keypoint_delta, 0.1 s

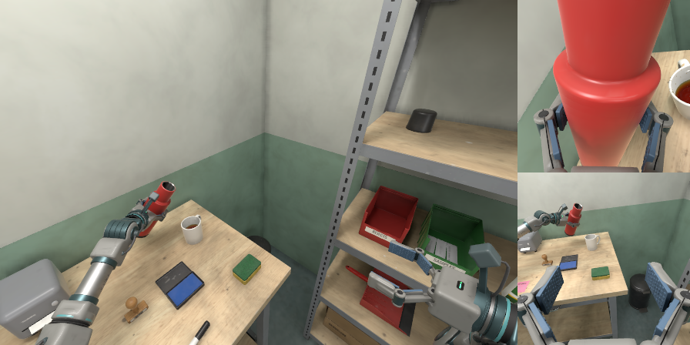R 234 356 259, -69 14 71, 72 5 69, 96. L -396 533 622, -4 37 93, 79 58 -19, 71. Base. Camera 1629, 0 52 85, 100 0 0

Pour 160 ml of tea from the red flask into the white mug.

R500500499500500500501499500 L492469478504477508507506497 B500500500
